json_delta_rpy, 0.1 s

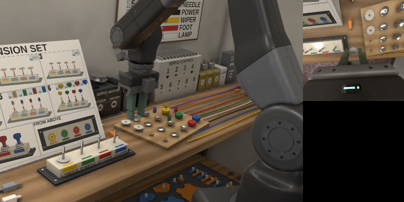R 466 191 102, 0 -1 -100, 53 -85 1, 29. Base. Camera -448 431 492, 90 -28 -34, -25 -96 11

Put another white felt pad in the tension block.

{"arm": {"position": {"x": -12.2, "y": 20.5, "z": 0.5}, "grip": 0.15}}
